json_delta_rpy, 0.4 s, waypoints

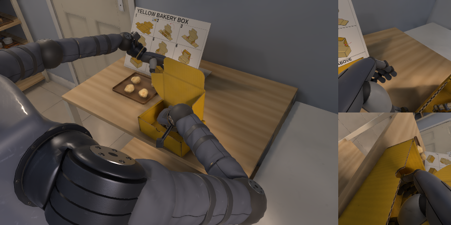R 543 -10 800, 44 -6 -90, 14 99 0, 51, tips 15 13 124, 21 79 125, 4 80 125, -12 81 121, -27 82 109. L 677 110 906, -37 -62 -70, -88 48 4, 66, tips 15 -6 125, 21 -87 125, 4 -87 125, -12 -88 121, -27 -90 109. Base. Camera -24 -417 1500, 60 45 -66, 56 -82 -5

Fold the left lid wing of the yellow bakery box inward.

{"right": {"position": {"x": -0.9, "y": -1.8, "z": -17.2}, "rotation": {"roll": -0.3, "pitch": 0.2, "yaw": -0.1}, "thumb": {"thumb_x": 0.1, "thumb_y": -0.1, "thumb_z": 0.0}, "index": {"index_x": 0.4, "index_y": 2.3, "index_z": 0.4}, "middle": {"middle_x": 0.0, "middle_y": 0.5, "middle_z": -0.2}, "ring": {"ring_x": 0.0, "ring_y": 0.1, "ring_z": 0.0}, "little": {"little_x": -0.4, "little_y": 0.8, "little_z": 0.4}}, "left": {"position": {"x": 0.4, "y": 0.1, "z": 0.0}, "thumb": {"thumb_x": 0.0, "thumb_y": 0.1, "thumb_z": 0.0}, "index": {"index_x": 0.0, "index_y": -0.2, "index_z": 0.0}, "middle": {"middle_x": 0.0, "middle_y": -0.1, "middle_z": 0.0}, "ring": {"ring_x": 0.0, "ring_y": -0.2, "ring_z": 0.0}, "little": {"little_x": 0.0, "little_y": 0.5, "little_z": 0.5}}, "base": {"forward": 0.1, "left": 0.0, "turn_left": 0.0}}
